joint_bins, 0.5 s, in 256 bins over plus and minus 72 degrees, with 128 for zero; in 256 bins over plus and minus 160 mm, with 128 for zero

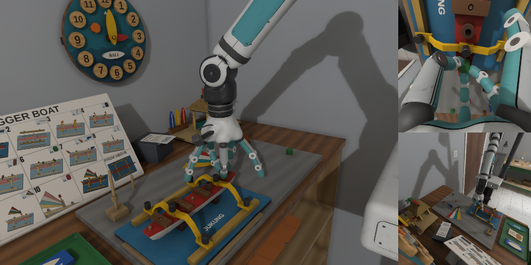R joints -14 18 120 0 42 62, 494 106 102, 0 -1 -100, 67 -74 0, 15, tips 0 -15 145, 90 -29 145, 8 12 146, -9 13 146, -90 -29 145. Torso joints 661. Base. Camera 119 589 432, 64 -69 -35, -75 -66 -6

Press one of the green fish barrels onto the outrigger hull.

128 132 128 128 123 128 25 128 128 128 127 128 128 128 128 128 128 128 128 128 128 128 128 128 128 128
